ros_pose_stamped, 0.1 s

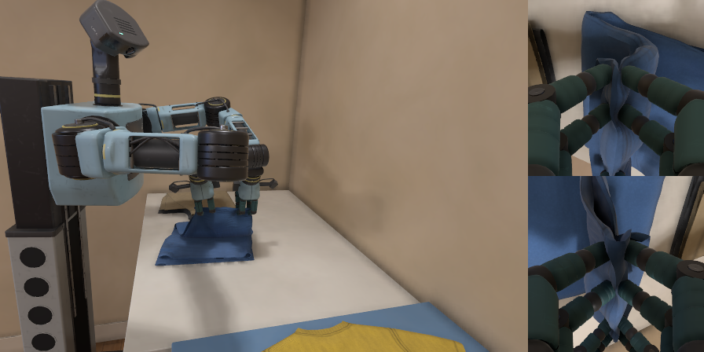R 310 66 118, 16 43 -89, -10 90 42, 3, tips 18 -9 128, 19 10 129, -19 8 128, -19 -7 128. L 431 81 111, -4 41 -91, 10 -91 -41, 3, tips 18 10 128, 19 -9 129, -19 -9 129, -19 8 128. Base. Camera 304 -890 492, 18 95 -26, 98 -17 7
right_pose: {position: {x: 0.3096, y: 0.0663, z: 0.1185}, orientation: {x: -0.030, y: 0.971, z: 0.220, w: 0.088}}
right_gripper: {position: 0.0034}
right_thumb: {thumb_x: 0.0181, thumb_y: -0.0094, thumb_z: 0.1282}
right_index: {index_x: 0.0186, index_y: 0.0102, index_z: 0.1294}
right_middle: {middle_x: -0.0186, middle_y: 0.0083, middle_z: 0.1282}
right_ring: {ring_x: -0.0186, ring_y: -0.0068, ring_z: 0.1278}
left_pose: {position: {x: 0.4310, y: 0.0806, z: 0.1111}, orientation: {x: -0.976, y: -0.053, z: 0.010, w: 0.211}}
left_gripper: {position: 0.0032}
left_thumb: {thumb_x: 0.0180, thumb_y: 0.0100, thumb_z: 0.1278}
left_index: {index_x: 0.0186, index_y: -0.0094, index_z: 0.1290}
left_middle: {middle_x: -0.0186, middle_y: -0.0090, middle_z: 0.1292}
left_ring: {ring_x: -0.0186, ring_y: 0.0081, ring_z: 0.1284}
base: {forward: 0.0000, left: 0.0000, turn_left: 0.000}

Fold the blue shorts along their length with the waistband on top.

right_pose: {position: {x: 0.3066, y: 0.0863, z: 0.1390}, orientation: {x: -0.031, y: 0.972, z: 0.215, w: 0.091}}
right_gripper: {position: 0.0000}
right_thumb: {thumb_x: 0.0181, thumb_y: 0.0072, thumb_z: 0.1200}
right_index: {index_x: 0.0186, index_y: -0.0175, index_z: 0.1119}
right_middle: {middle_x: -0.0186, middle_y: -0.0176, middle_z: 0.1122}
right_ring: {ring_x: -0.0186, ring_y: 0.0178, ring_z: 0.1125}
left_pose: {position: {x: 0.4289, y: 0.1005, z: 0.1306}, orientation: {x: -0.977, y: -0.052, z: 0.011, w: 0.207}}
left_gripper: {position: 0.0000}
left_thumb: {thumb_x: 0.0183, thumb_y: -0.0060, thumb_z: 0.1197}
left_index: {index_x: 0.0186, index_y: 0.0172, index_z: 0.1124}
left_middle: {middle_x: -0.0186, middle_y: 0.0186, middle_z: 0.1120}
left_ring: {ring_x: -0.0186, ring_y: -0.0179, ring_z: 0.1124}
base: {forward: -0.0002, left: 0.0000, turn_left: 0.000}
